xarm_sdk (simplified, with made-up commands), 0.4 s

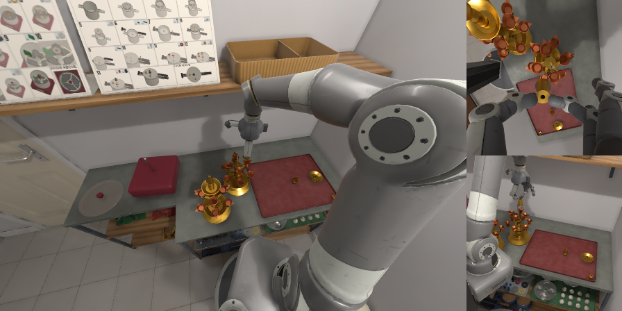R 489 262 375, 1 3 -100, 98 18 2, 17, tips 0 -24 158, 30 98 175, 0 17 161, -30 97 176. Base. Head 18 50. Camera 13 180 908, 61 19 -77, 30 -95 0
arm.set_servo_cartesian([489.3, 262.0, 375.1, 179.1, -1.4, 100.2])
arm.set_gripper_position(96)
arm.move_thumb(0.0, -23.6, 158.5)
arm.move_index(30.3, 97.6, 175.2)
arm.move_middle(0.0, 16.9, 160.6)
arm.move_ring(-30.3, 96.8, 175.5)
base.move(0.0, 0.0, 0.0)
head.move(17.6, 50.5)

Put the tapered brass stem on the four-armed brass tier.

arm.set_servo_cartesian([505.0, 307.9, 368.1, 179.2, -0.1, 102.1])
arm.set_gripper_position(14)
arm.move_thumb(0.0, -16.3, 154.7)
arm.move_index(30.3, 95.2, 176.0)
arm.move_middle(0.0, 4.5, 154.1)
arm.move_ring(-30.3, 95.7, 176.2)
base.move(-0.2, 0.0, 0.0)
